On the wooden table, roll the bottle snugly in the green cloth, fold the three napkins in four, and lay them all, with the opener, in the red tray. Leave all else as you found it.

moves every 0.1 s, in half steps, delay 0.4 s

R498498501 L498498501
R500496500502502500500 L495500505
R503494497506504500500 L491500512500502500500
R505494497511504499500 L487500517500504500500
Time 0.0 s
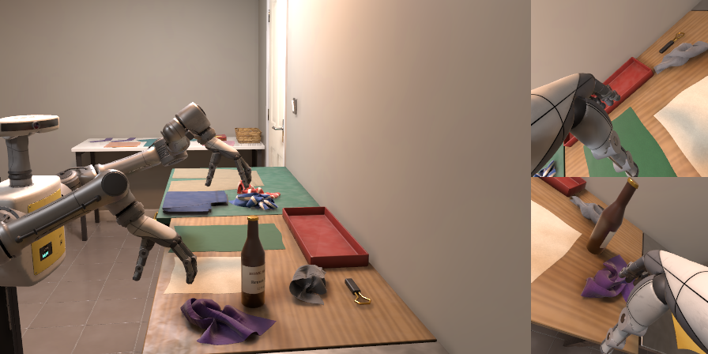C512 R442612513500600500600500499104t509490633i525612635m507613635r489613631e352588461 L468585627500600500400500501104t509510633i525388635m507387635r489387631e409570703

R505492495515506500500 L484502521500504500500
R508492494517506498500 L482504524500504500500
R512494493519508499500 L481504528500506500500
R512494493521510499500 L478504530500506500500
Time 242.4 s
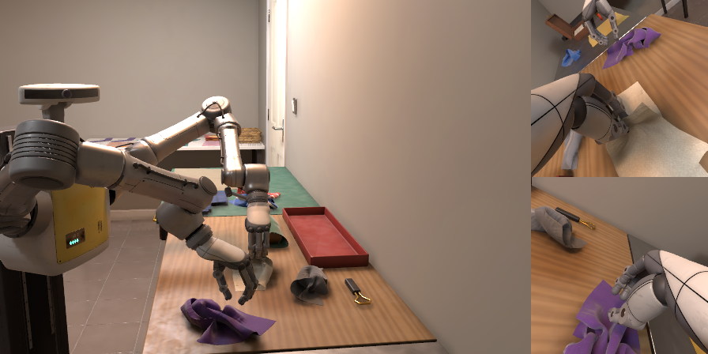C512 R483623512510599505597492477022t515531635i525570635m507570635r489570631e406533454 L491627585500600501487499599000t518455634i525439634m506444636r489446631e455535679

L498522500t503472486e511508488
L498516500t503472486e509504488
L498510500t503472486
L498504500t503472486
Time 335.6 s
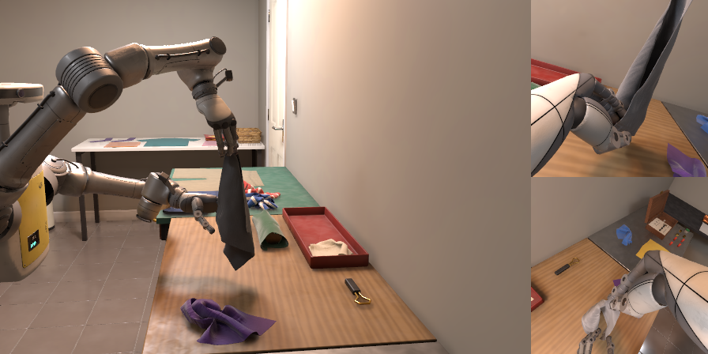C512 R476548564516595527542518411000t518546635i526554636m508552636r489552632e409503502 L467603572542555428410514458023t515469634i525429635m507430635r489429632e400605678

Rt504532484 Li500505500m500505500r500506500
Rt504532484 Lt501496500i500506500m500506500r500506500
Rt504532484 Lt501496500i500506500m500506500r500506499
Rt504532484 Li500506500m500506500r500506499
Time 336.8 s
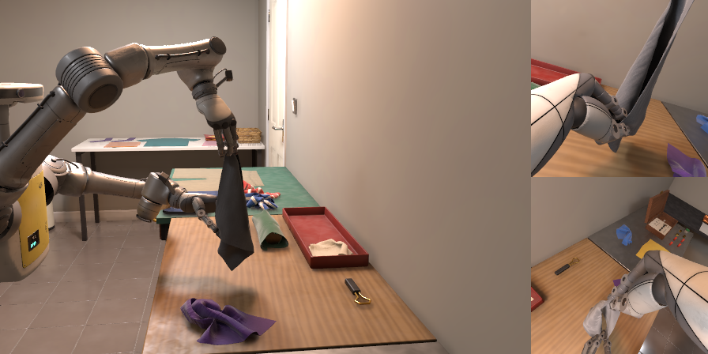C512 R476548564516595527542518411000t518546635i526554636m508552636r489552632e409503502 L467603572542555428410514458000t517459635i526446636m507447636r489448632e400605678

Rt504532484 Lt504469485
Rt504532484 Lt504468485i495519491
Rt504532484 Lt504468485
Rt504532484 Lt504468485
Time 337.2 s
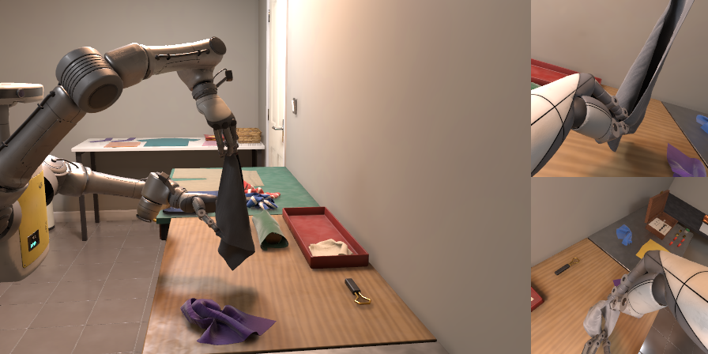C512 R476548564516595527542518411000t518546635i526554636m508552636r489552632e409503502 L467603572542555428410514458000t518456634i526446636m507448635r489448632e400605678

Rt504532484 Lt504468485
Rt504532484 Lt504468485
Rt504532484 Lt504468485
Rt504532484 Lt504468485
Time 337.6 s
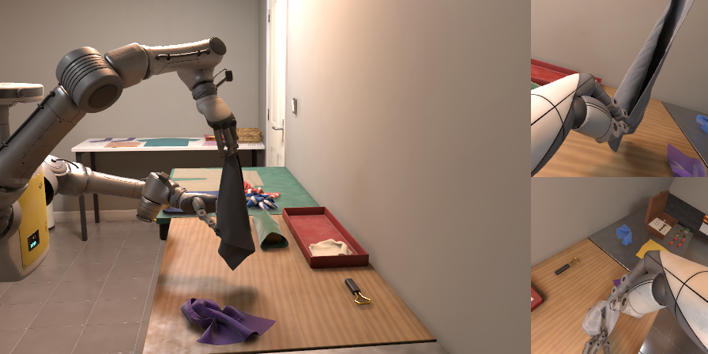C512 R476548564516595527542518411000t518546635i526554636m508552636r489552632e409503502 L467603572542555428410514458000t518455635i527447636m508448636r489448632e400605678

Rt504532484 Lt504468485
Rt504532484 Lt504468485
R497498497t504532484 L500498502t504468484
R495498495498496500500t504532484 L500496506502500500500t504468484
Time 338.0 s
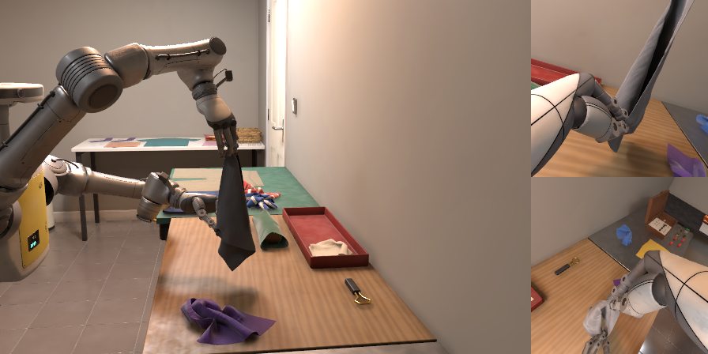C512 R476548564516595527542518411000t518546635i526554636m508552636r489552632e409503502 L467603572542555428410514458000t518455635i527447635m508448636r489448632e400605678

R492500492499494498500t504532484 L501494513501502502500t504468484
R490502489499492498500t504532484 L502490517503502503500t504468484
R491502487499490498500t504532484 L501488519503502503500t504468485
R493504488499490498500t504532484 L503488521505504503500t504468485
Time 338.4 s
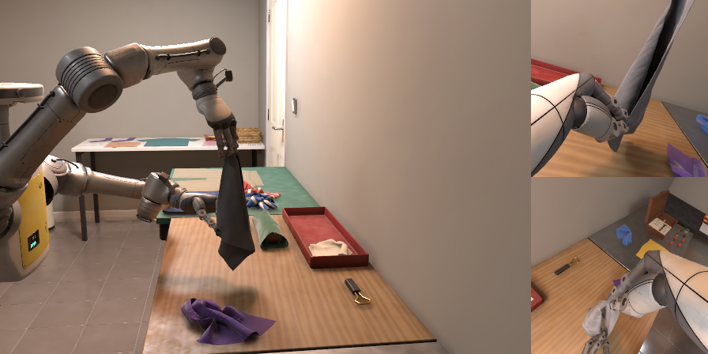C512 R476548564516595527542518411000t518546635i526554636m508552636r489552632e409503502 L467603572542555428410514458000t518455635i527447635m508448636r489448632e400605679

R491504487499488496500t504532484 L504486526507504506500t504468485e490460524
R491506487499486496500t504532484 L505482528509504506500t504468484
R491506485499484496500t504532484 L503480528509504506500t504468484
R493506486499484496500t504532484 L503478528511504507500t504468484
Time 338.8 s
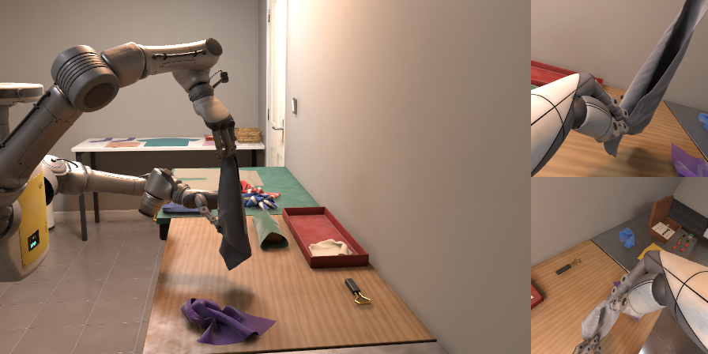C512 R475549563516595526548516414000t518546635i526554636m508552636r489552632e408502498 L467601576540558429409513460000t518455635i527447635m508448636r489448632e399602682

R495506488499484496500t504532484e495502478 L503478528513504507500t504468484
R497508489499484496500t504532484 L503478528513506507500t504468484
R499508489499484496500t504532484 L503476528512506509500t504468484
R500508490499482496500t504532484 L502474525514506510500t504468484
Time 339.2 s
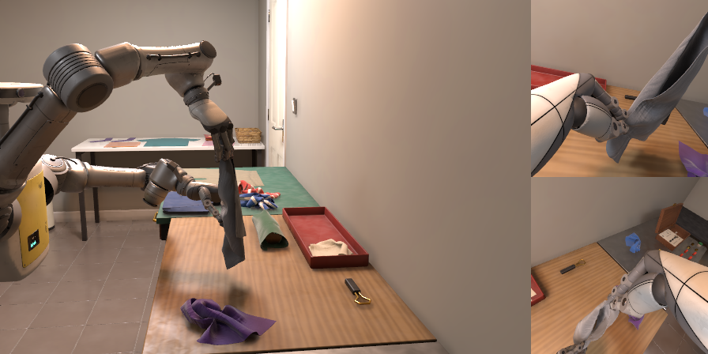C512 R474551560516595527557513419000t518546635i526554636m508552636r489552632e407502492 L469598582535563431408511463000t518455635i527447635m509448636r489448632e396593687

R502510490501480496500t504532484 L502472525518506511500t504468485
R502510490501480494500t504532484 L502470525520506511500t504468485
R502510490501480494500t504532484 L502468525522508512500t504469485e497430497
R504510493501480496500t504532484 L502466523524508512500t504469484
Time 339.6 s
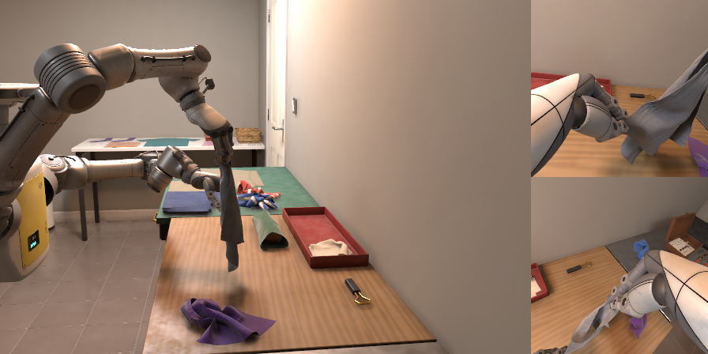C512 R473553558516595528567510427000t518547635i526554636m509552636r489552632e405502487 L470594588528571436406508468000t518455635i527447635m509448636r489448632e394582691

R506512493503482497500t504532484 L501464521524506512500t504469484
R506514493503482495500t504532484 L501466519522506512500t504469484
R503512495503482495500t504532484 L500468516520506509500t504469485
R501512496503482497500t504532484 L499468514521506507500t504469485
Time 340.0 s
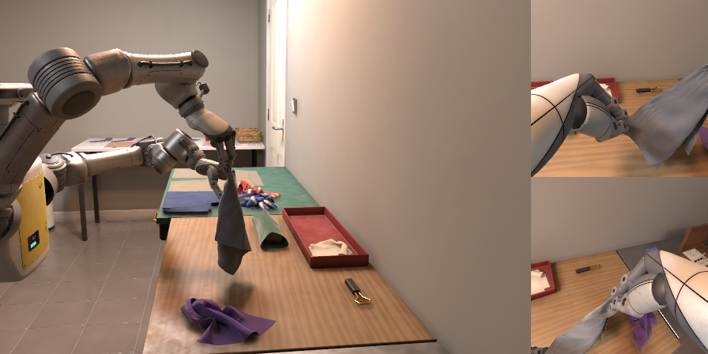C512 R474555556515594531578508438000t518547635i526553636m509553636r489552632e405505480 L470589595518582445403505474000t518454635i527447635m509448636r489448632e393568692

R500512498501482496500t504532484 L499468512519504505500t504469485
R502512499501484494500t504532484 L502470509517504504500t504469485
R502512499503484495500t504532484 L502472509517504504500t504469485
R500514498503484497500t504532484 L500472508518504502500t504469485
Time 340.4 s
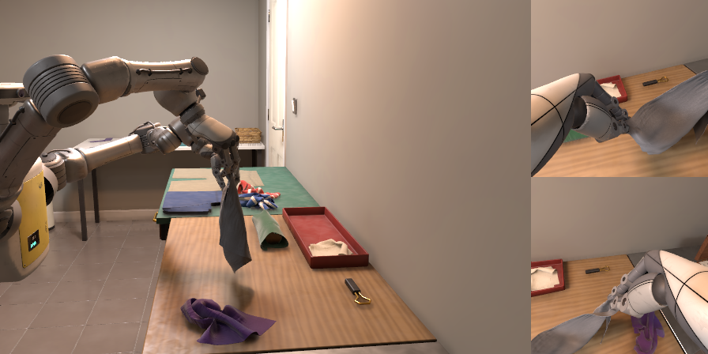C512 R476558555514593534586506449000t518547635i526553636m509553636r489552632e406508474 L470582600509591459402500480000t518454634i527447635m508448636r489448632e393556689

R499514498501486496500t504532484 L498472508516504502500t504469485
R500512500503488497500t504532484 L498474508514504501500t504469485
R500510502503488497500t504532484 L499478506512502501500t504469485
R500510500500488498500t504532484 L499480504512502503500t504469485
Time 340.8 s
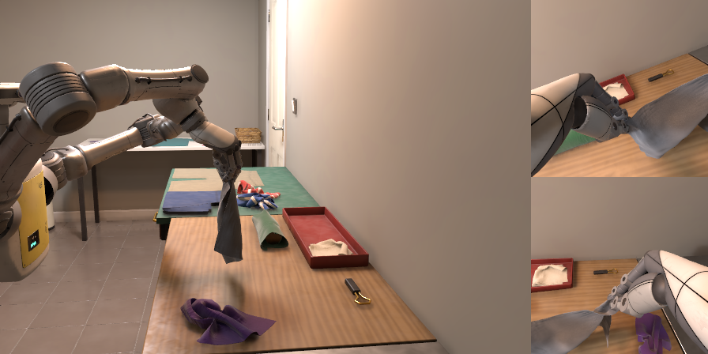C512 R477561555512592537592504461000t518547635i526553636m509553636r489552632e407511469 L471576603504596472401499483000t518454634i527447635m508448636r489448632e394549686

R499510498500492498500t504532484 L500482502510502502500t504469485
R498508500503492497500t504532484e501506494 L500484500508502500500t504469485
R498506501t504532484 L498486500506502500500t504469485
R498504500500496498500t504532484 L498488501504502499500t504469485
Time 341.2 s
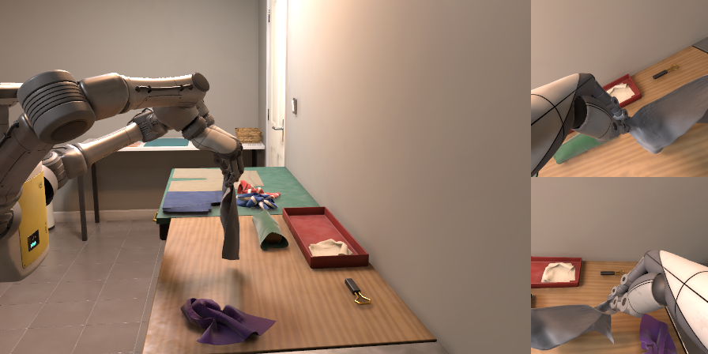C512 R477564555511591539596502470000t518547635i526553636m509553637r489552632e407514465 L471571605503598482401500485000t518454634i527447635m508448636r489448632e395544683

R498502500500496500500t504532484 L498492501504502499500t504469485
Rt504532484 L498496500t504469485
Rt504532484 L498498500500500500500t504469485
Rt504532484 Lt504469485
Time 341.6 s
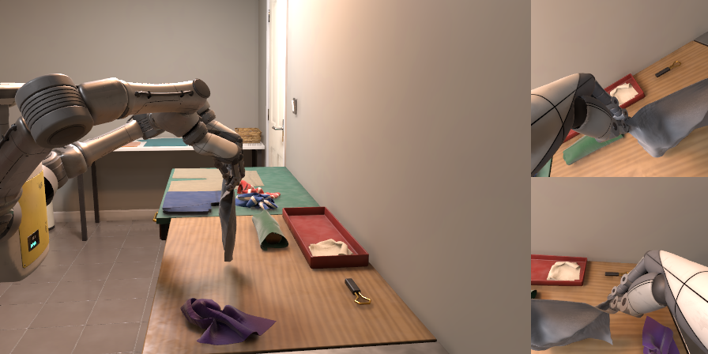C512 R477567555510591541597500476000t518547635i526553636m509553637r489552632e407516463 L471568605501599488401500487000t518454634i527447635m508448636r489448632e396542680

Rt504532484 Lt504469485
Rt504532484 Lt504469485
Rt504532484 Lt504469485
R498500501t504532484 Lt504469485
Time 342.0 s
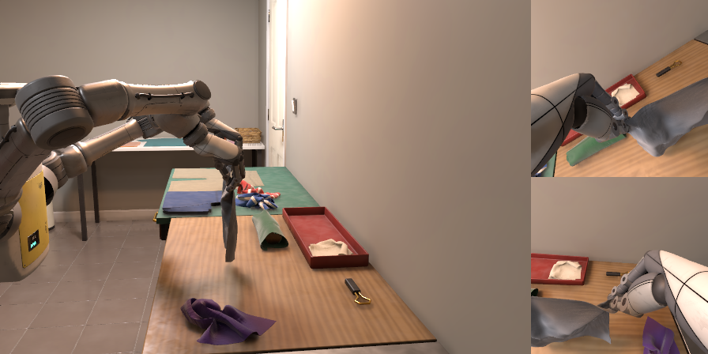C512 R477567555509591541597501478000t518547635i526553636m509553637r489552632e407516463 L471567605501599490401500488000t518454634i527447635m508448636r489448632e396541680

Rt504532484 Lt504469485
R498498501t504532484 Lt504469485
Rt504532484 Lt504469485
Rt504532484 Lt504469485
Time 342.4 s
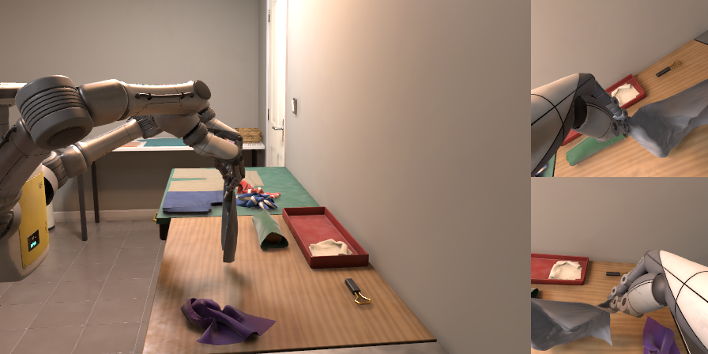C512 R477567555509591541597501477000t518547635i526553636m509553637r489552632e407516463 L471567606501599490401500488000t518454634i527447635m508448636r489448632e396541680

Rt504532484 Lt504469485
Rt504532484 Lt504469485
Rt504532484 Lt504469485
Rt504532484 Lt504469485
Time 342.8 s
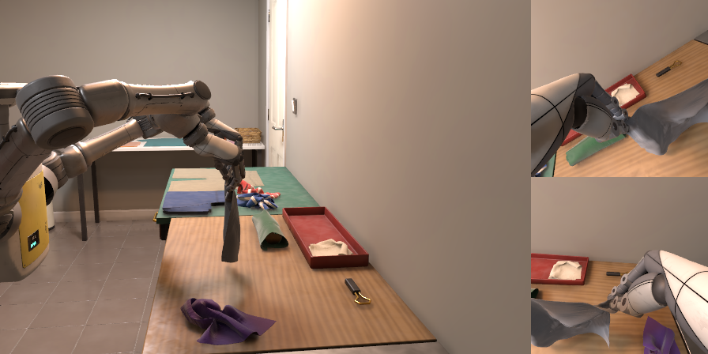C512 R477567556509591541597501477000t518547635i526553636m509553637r489552632e407516463 L471567606501599490401500488000t518454634i527447635m508448636r489448632e396541680

Rt504532484 Lt504469485
Rt504532484 Lt504469485
Rt504532484 Lt504469485
Rt504532484 Lt504469485
